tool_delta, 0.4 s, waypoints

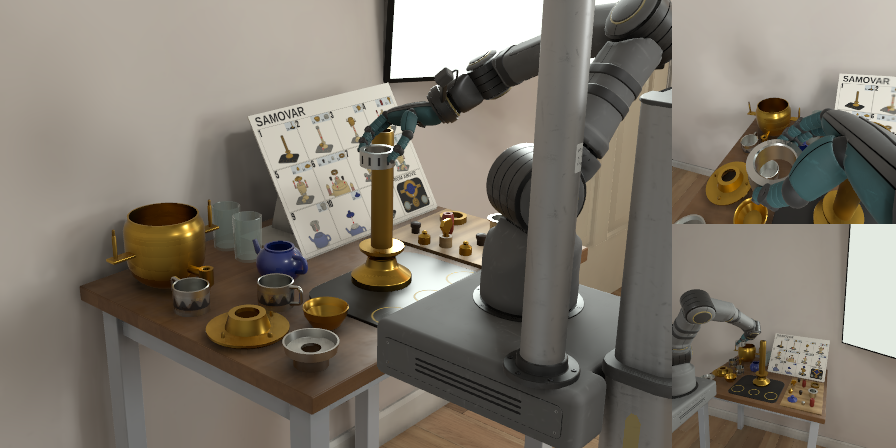R 67 442 1526, -53 70 -48, -67 0 74, 50, tips 13 8 105, 20 71 106, 6 71 105. Base. Camera 730, 0 35 94, 100 1 0

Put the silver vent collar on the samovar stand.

R480562419485500514485t502527495i499487499m500485497
